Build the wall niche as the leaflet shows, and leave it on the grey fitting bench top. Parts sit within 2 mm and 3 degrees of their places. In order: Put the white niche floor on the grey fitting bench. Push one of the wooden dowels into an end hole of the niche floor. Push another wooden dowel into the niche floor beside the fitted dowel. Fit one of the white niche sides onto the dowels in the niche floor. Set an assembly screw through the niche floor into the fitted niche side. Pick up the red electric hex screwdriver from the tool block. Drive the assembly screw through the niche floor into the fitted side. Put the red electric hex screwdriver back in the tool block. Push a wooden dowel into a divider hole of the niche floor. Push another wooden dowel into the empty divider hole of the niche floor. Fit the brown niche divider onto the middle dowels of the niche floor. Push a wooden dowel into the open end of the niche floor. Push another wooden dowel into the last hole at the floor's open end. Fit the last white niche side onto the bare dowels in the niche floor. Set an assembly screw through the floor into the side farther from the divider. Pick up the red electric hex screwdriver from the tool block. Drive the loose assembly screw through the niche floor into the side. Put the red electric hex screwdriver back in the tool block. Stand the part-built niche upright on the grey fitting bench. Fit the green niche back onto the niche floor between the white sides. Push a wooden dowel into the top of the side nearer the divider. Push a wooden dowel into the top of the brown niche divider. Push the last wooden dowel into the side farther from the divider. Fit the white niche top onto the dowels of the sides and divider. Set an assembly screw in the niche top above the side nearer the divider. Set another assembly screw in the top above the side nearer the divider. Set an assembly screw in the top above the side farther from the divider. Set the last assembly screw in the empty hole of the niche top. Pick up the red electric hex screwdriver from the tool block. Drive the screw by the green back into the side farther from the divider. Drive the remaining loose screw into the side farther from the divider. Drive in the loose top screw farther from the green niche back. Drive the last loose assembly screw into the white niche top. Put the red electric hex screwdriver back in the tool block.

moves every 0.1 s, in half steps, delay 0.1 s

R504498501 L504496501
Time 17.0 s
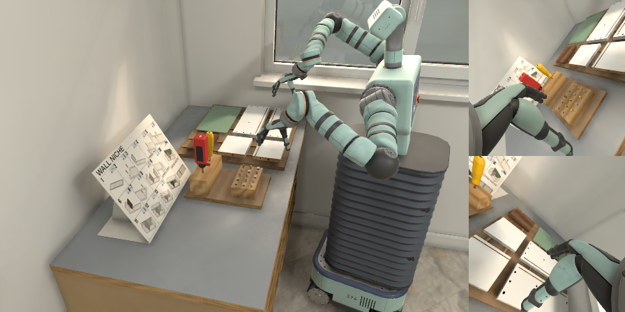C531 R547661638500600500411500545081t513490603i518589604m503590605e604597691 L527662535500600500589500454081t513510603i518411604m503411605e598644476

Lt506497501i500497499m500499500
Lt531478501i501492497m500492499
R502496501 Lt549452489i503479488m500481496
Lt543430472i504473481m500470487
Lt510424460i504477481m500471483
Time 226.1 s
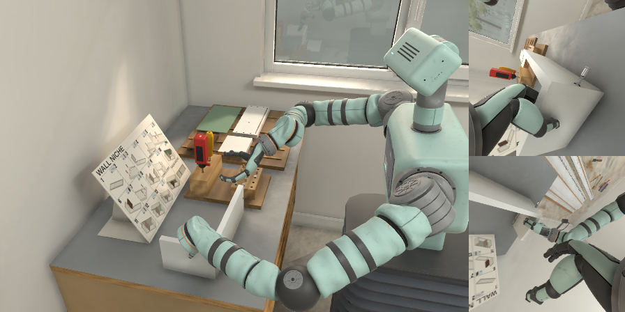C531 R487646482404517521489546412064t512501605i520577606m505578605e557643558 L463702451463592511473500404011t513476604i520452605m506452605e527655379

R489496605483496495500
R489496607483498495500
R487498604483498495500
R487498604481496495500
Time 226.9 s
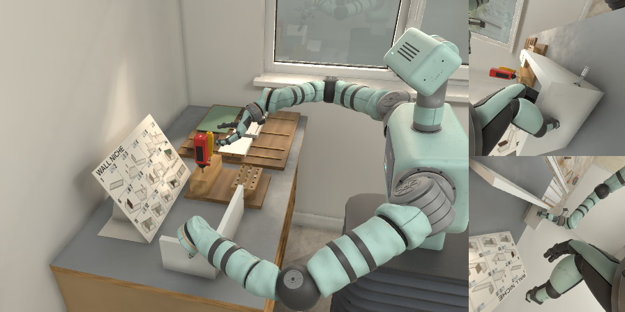C531 R481647529405529508498520402064t512501605i520577606m505578605e584633586 L463702451463592511473500404011t513476604i520452604m506452605e527655379

R489514598483496495500
R490534584483496495500
R495564557486498498500
R499588527492498500500
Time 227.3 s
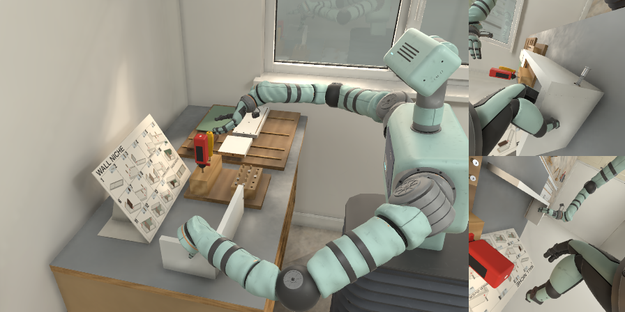C531 R478650550406533502500506400064t512501605i520577606m505578605e589641587 L463702451463592511473500404011t513476604i520452604m506452605e527655379

R500590508496500499500e499558479
R502580501496500499500e499546479
R502558499
R502538499
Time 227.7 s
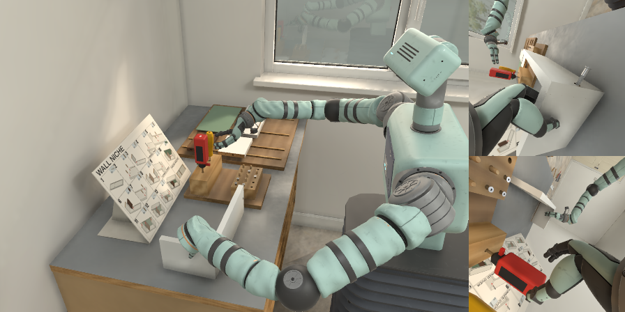C531 R478670554406534499501500400064t512501605i520577606m505578605e590654582 L463702451463592511473500404011t513476604i520452605m506452605e527655379

R502518499
hold
hold
hold
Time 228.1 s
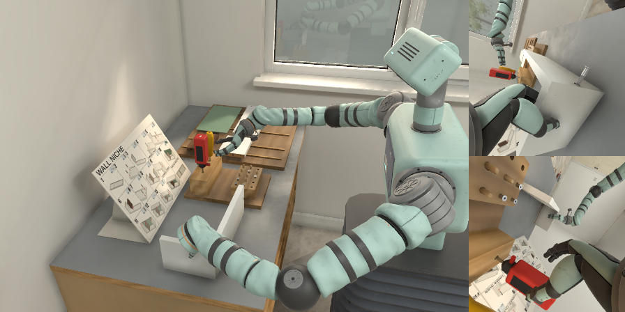C531 R478675554406534499501500400064t512501605i520577606m505578605e590658581 L463702451463592511472500404011t513476604i520452605m506452605e527655379

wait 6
R501496498
R501496496
hold
hold
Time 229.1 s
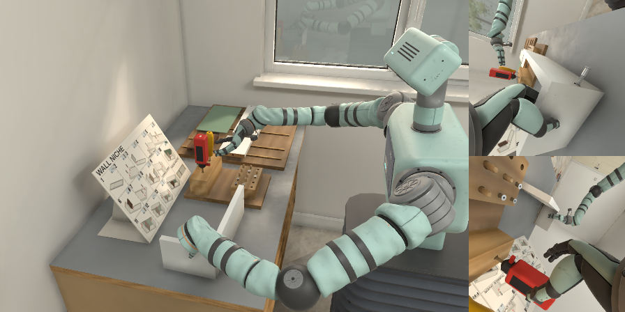C531 R478675554406534499501500400064t512501605i520577606m505578605e590657581 L463702451463592511472500404011t513476604i520452605m506452605e527655379

hold
R483504495
R461512490
R451516489500502500500
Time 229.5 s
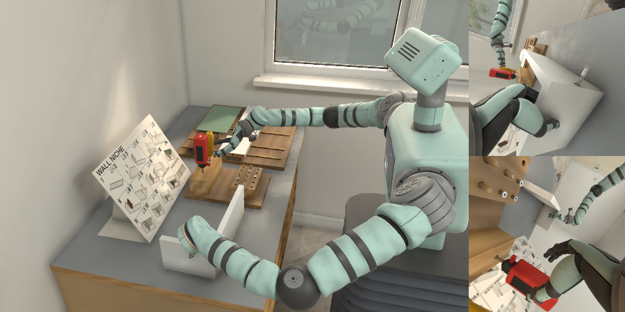C531 R475676553406534499501500400064t512501605i520577606m505578605e589658580 L463702451463592511473500404011t513476604i520452604m506452605e527655379

R451516491
R452514494500502500500
R457512497
R461512498
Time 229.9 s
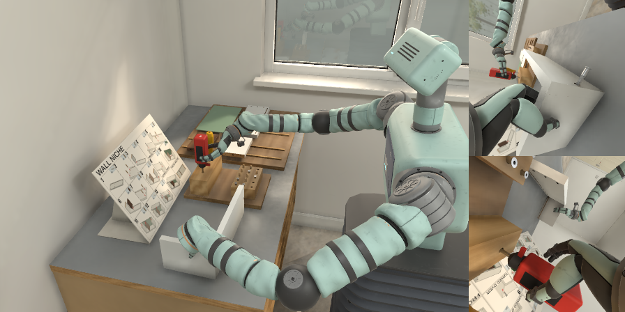C531 R464680552406534499501500400064t512501605i520577606m505578605e577659571 L463702451463592511472500404011t513476604i520452605m506452605e527655379

R461510498
R465508499
R473508499
R488502499
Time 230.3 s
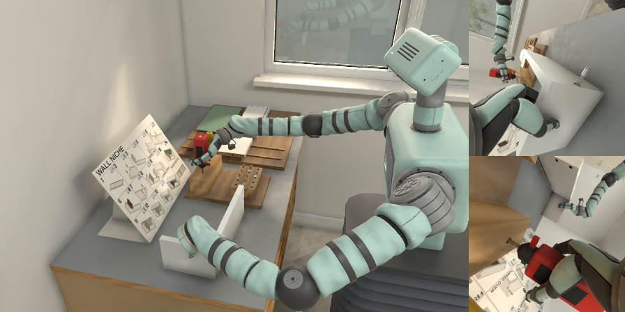C531 R455683552406534499501500400064t512501605i520577606m505578605e567657562 L463702451463592511472500404011t513476604i520452605m506452605e527655379

hold
hold
Rt501500500
Rt500499500i498491500m498490500
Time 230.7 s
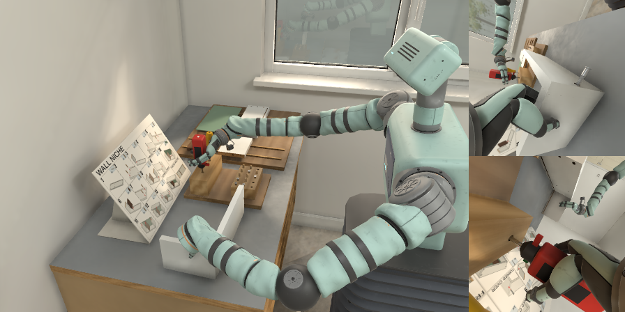C531 R454684552406534500500500400064t512501605i520577606m505578605e564656559 L463702451463592511472500404011t513476604i520452605m506452605e527655379

Ri498479500m498482501
Rt500499500i499479499m498481499
Ri499476495m500477493
Rt502512500i499477492m501478490
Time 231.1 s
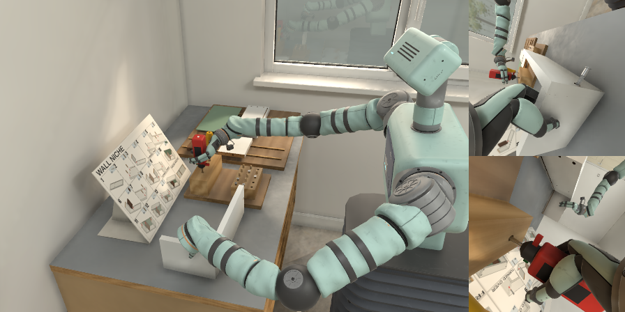C531 R454684552406534500500500400046t512500605i519557605m503560605e564656560 L463702451463592511472500404011t513476604i520452605m506452605e527655379

Ri498478490m501480488
Ri498480488m500482486
Ri497480487m501484484
Ri497482488m500485484
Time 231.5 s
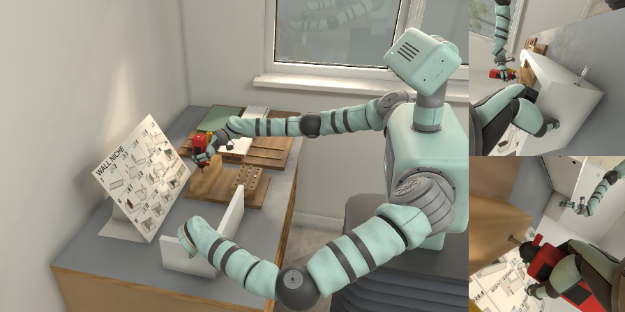C531 R454684551406534500500500400022t515507605i518544601m504538594e564656559 L463702451463592511472500404011t513476604i520452605m506452605e527655379

Ri498484489m499486483
Rt499506500i498485490m499486483
hold
hold
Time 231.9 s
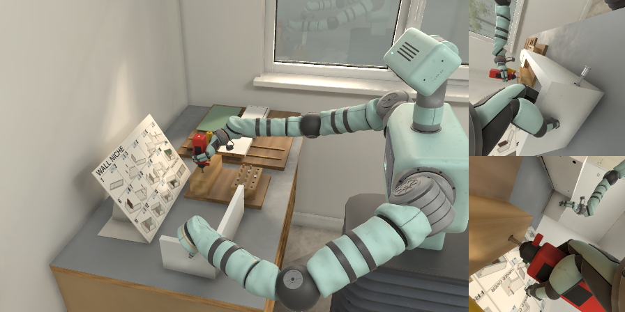C531 R454684551406534500500500400021t515506604i518542600m504536592e564656559 L463702451463592511472500404011t513476604i520452605m506452605e527655379

R504476499
R504454499
R504434499e504472526
R505428497
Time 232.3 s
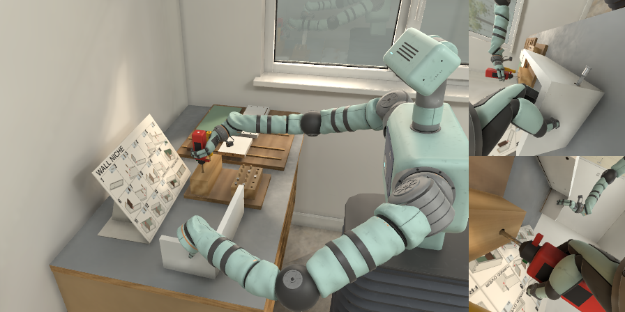C531 R454678552406534500500500400020t515506604i518542600m504536592e565655561 L463702451463592511472500404011t513476604i520452605m506452605e527655379

R504428499
R505428497
R518436486504496501500
R532446473510492503500
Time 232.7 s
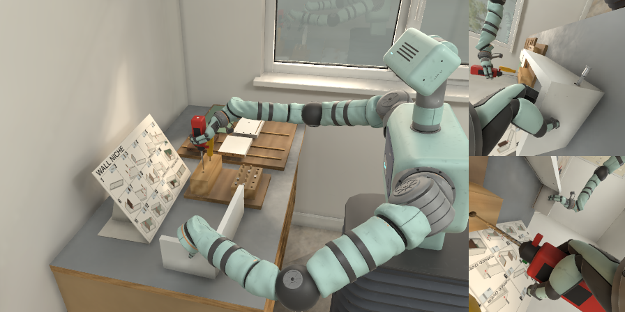C531 R455663551406534500500501400020t515506604i518542600m504536592e567649567 L463702451463592511472500404011t513476604i520452605m506452605e527655379

R536470456517484505500
R536490441523480506500
R536498435525478507500e508492510 Lt506459475i496519491m498520489
R537500431527476507500e504490507
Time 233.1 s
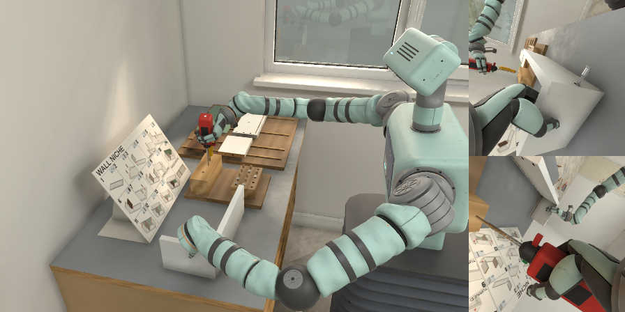C531 R462659540405530493512515402020t515506604i518542600m504536592e572647573 L463702451463592511472500404011t513476604i520452605m506452605e527655379

R537500431527476507500e501492504
R536502433525476507500e498492501
R536500435525478507500
R536500433525478507500
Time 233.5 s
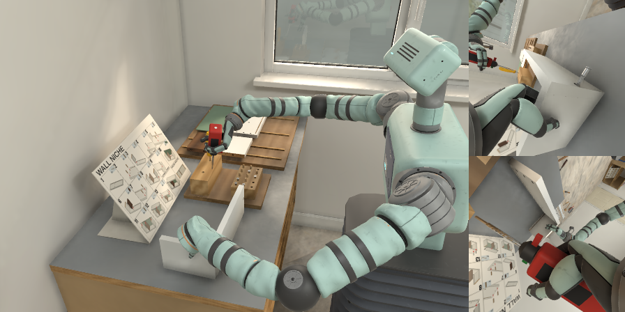C531 R470659525405527483526535410020t515506604i518542600m504536592e573645575 L463702451463592511472500404011t512475604i521452605m504451606e527655379

R534500433525476507500
R534498433527476507500
R536500433528478505500
R536498433526478505500
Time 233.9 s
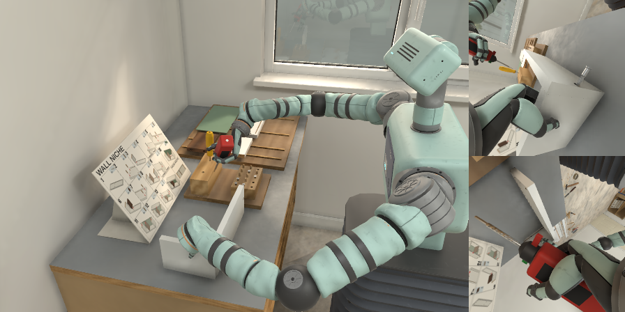C531 R478660510408526472538554425020t515506604i518542600m504535592e572642575 L463702451463592511472500404011t512475604i521452605m504451606e527655379

R536500435525478507500
R534500434525478507500
R534498434525478507500
R536498435526478505500
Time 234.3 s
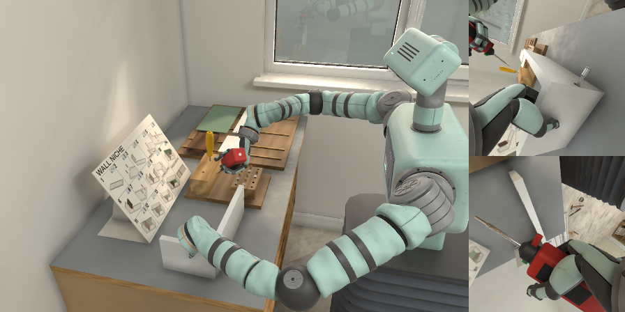C531 R485661495412527462545570444020t515506604i518542600m504535592e567639572 L463702451463592511472500404011t512475604i521452605m504451606e527655379

R536498435526478505500
R536498433525478507500
R536498435525478507500
R536498435525478507500
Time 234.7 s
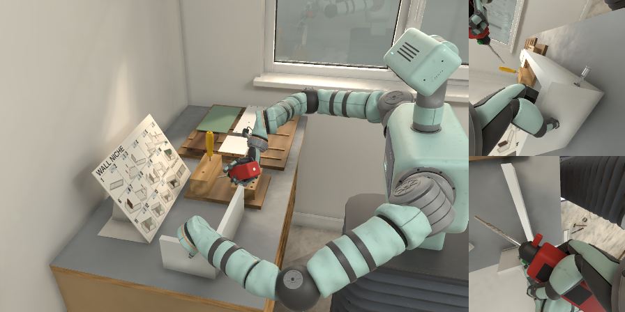C531 R493661480417531453548581467020t515506604i518542600m504535592e561635566 L463702451463592511472500404011t512475604i521452605m504451606e527655379

R534498434528478505500
R534498434528478505500
R536498433525478507500
R536498433525478507500
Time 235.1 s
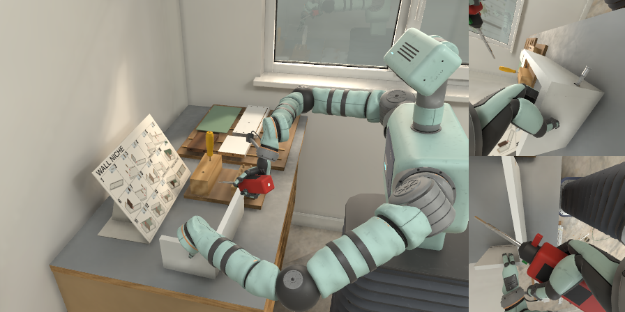C531 R500662465424537447547588493020t515506604i518542600m504535592e553629556 L463702451463592511472500404011t512475604i521452605m504451606e527655379

R536498435525478507500
R536498435525478507500
R536498435526478505500
R536498435526478505500
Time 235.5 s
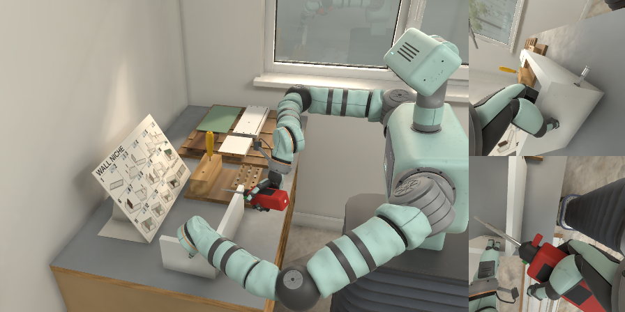C531 R508663450431543442541589518020t514506604i518542600m504535592e547623541 L463702451463592511472500404011t512475604i521452605m504451606e527655379

R536498435525478507500 Lt506460476i495520490
R535500437525478507500
R535508437525478507500
R532522440525478509500
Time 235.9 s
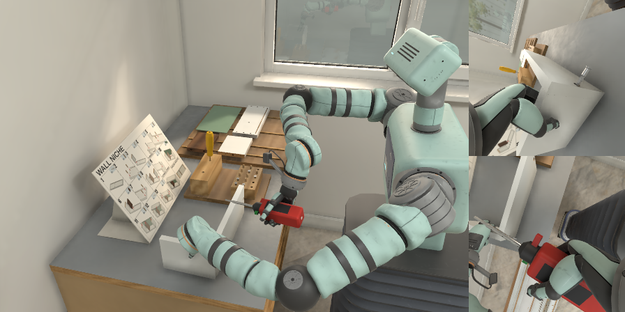C531 R516664435439552440531585542020t514506604i518542600m504535592e544616523 L463702451463592511472500404011t512475604i521452605m504451606e527655379

R526550455521482508500
R517578474515488504500
R509592490510492503500
R504598501506494502500
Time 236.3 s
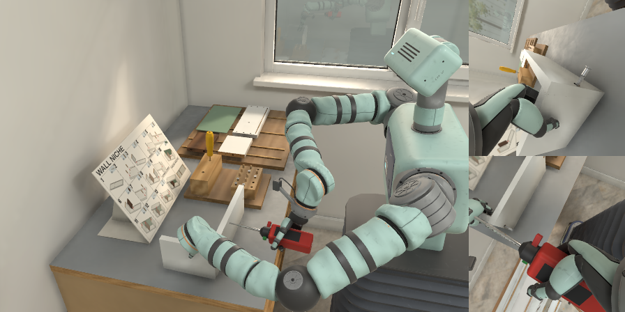C531 R520679426443558441521579557020t514506604i518542600m504535592e544619508 L463702451463592511472500404011t512475604i521452605m504451606e527655379

R503598505504496501500
R503596505504496501500
R503588505504496501500
R503578505e514566493
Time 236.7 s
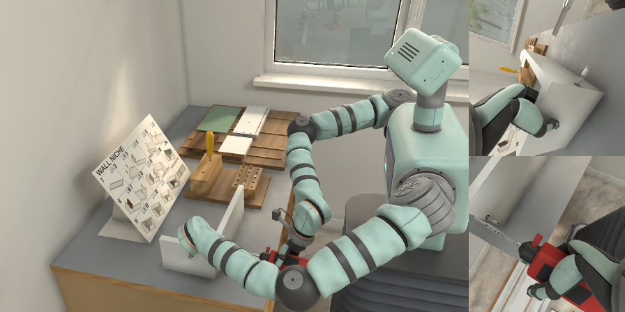C531 R520701426445559441518577561020t514506604i518542600m504535592e545633505 L463702451463592511472500404011t512475604i521452605m504451606e527655379

R503556505502498501500e515564500
R503536503e513544499
R501516504
hold
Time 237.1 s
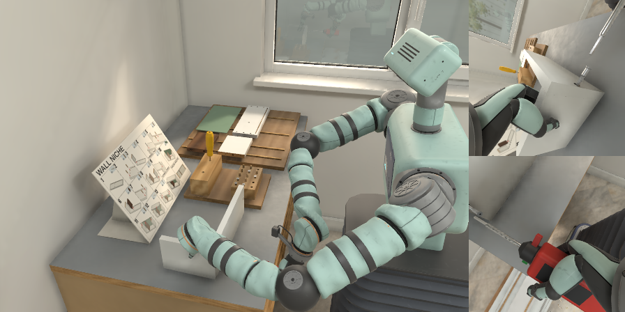C531 R520713426445560441517576562020t514506604i518542600m504535592e548645504 L463702451463592511472500404011t512475604i521452605m504451606e527655379

Lt505460476i495521489
R504496501
hold
hold
R501496502
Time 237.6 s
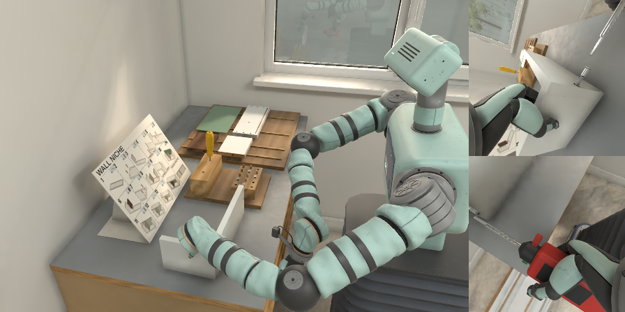C531 R521713426445560441517577562020t514506604i518542600m504535592e549646504 L463703451463592511472500404011t512475604i519452605m504451606e527655379

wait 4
R503496503
hold
hold
R501496502
hold
hold
R498496506501500496500
R495498511500500494500
